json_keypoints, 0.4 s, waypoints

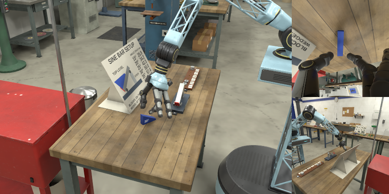R 609 581 84, 16 40 -90, -89 45 5, 40, tips 0 -33 176, 30 125 157, 0 31 178, -30 125 157. Camera 106 1590 782, 39 -78 -49, -89 -46 1
{"arm": {"points": [589.9, 531.9, 192.0, 635.6, 566.8, 82.4, 581.8, 594.3, 85.4], "thumb": [0.0, -33.2, 176.0], "index": [30.3, 124.5, 157.0], "middle": [0.0, 30.6, 178.1], "ring": [-30.3, 125.0, 156.7]}}

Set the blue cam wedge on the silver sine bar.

{"arm": {"points": [587.9, 534.4, 157.1, 629.2, 571.2, 47.7, 584.9, 594.3, 50.2], "thumb": [0.0, -27.0, 175.0], "index": [30.3, 124.4, 157.6], "middle": [0.0, 23.0, 176.7], "ring": [-30.3, 123.9, 157.7]}}
